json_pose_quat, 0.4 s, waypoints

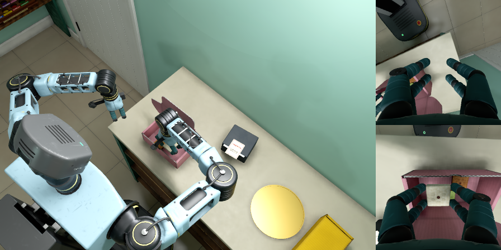R 423 -12 91, 0 0 -100, 7 100 0, 44, tips 18 -30 131, 19 30 131, -19 30 131, -19 -30 131. L 383 234 149, 0 -1 -100, 50 86 -1, 29, tips 19 22 131, 19 -23 131, -19 -23 131, -19 23 131. Base. Camera 54 -388 1270, 37 28 -89, 62 -79 1
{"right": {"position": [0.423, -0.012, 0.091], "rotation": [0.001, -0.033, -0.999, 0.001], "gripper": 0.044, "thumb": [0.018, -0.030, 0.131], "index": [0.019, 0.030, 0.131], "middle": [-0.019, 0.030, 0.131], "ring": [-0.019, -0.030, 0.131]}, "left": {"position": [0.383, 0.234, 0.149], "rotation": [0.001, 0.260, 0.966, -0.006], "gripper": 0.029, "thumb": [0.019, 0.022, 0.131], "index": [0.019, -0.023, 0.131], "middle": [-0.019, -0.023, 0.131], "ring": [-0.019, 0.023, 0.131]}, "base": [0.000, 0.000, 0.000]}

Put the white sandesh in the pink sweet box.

{"right": {"position": [0.423, -0.011, 0.040], "gripper": 0.029, "thumb": [0.018, -0.027, 0.131], "index": [0.019, 0.026, 0.131], "middle": [-0.019, 0.025, 0.130], "ring": [-0.019, -0.026, 0.131]}, "left": {"rotation": [0.001, 0.260, 0.966, -0.005], "gripper": 0.030, "thumb": [0.019, 0.023, 0.131], "index": [0.019, -0.023, 0.130], "middle": [-0.019, -0.022, 0.131]}}
